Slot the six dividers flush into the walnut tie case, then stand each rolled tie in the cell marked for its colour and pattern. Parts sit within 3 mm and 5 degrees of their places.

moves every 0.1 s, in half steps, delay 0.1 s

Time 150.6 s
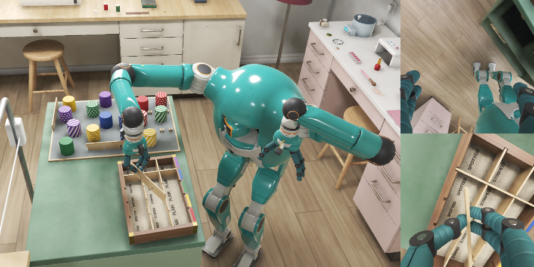C539 R456783534502600501570498571000t500494644i512508646m488508646e438730604 L580752516499600500416499555126t500575645i512426647m488426647e649720502

R509500456500462500500
R510500458500462500500
R510500458500462500500
R509500459500464500500
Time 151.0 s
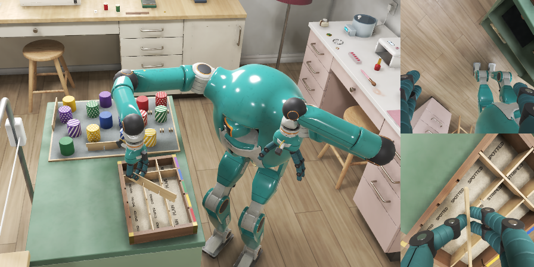C539 R458783525502600502547497588000t500494644i512508646m488508646e442731595 L580752516499600500416499555126t500575645i512426647m488426647e649720502

R509500459500464500500e524500459
R510500458500462500500e527496459
R510500458501462499500
R510502458501464499500
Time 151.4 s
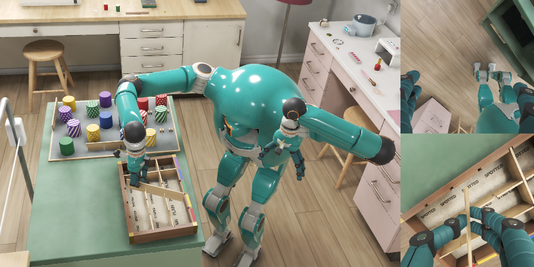C539 R460783516501600503521496598000t500494644i512508646m488508646e448731586 L580752516499600500416499555126t500575645i512426647m488426647e649720502

R510500458500462500500
R509500459500462500500
R509506459500464500500
R509516462500466500500
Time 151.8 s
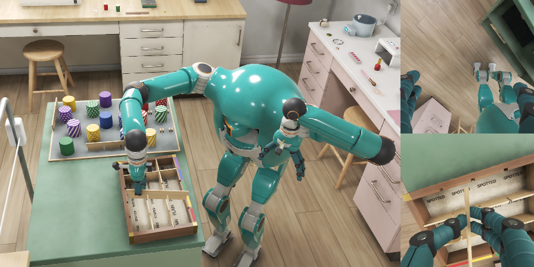C539 R461783507501600505493495600000t500494644i512508646m488508646e456732576 L580752516499600500416499555126t500575645i512426647m488426647e649720502

R507534472500474500500
R504544483499486501500
R500532494499494501500
Ri500476487m500477488
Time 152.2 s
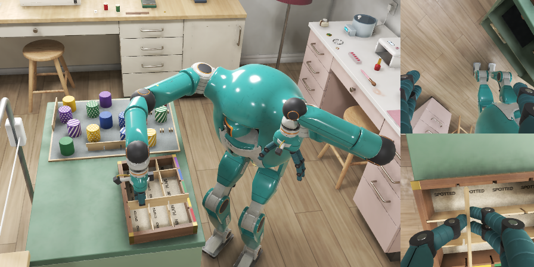C539 R463790501500600505477495597000t500494644i512508646m488508646e459736573 L580752516499600500416499555126t500575645i512426647m488426647e649720502

R500500500500500500500
hold
hold
R500500500
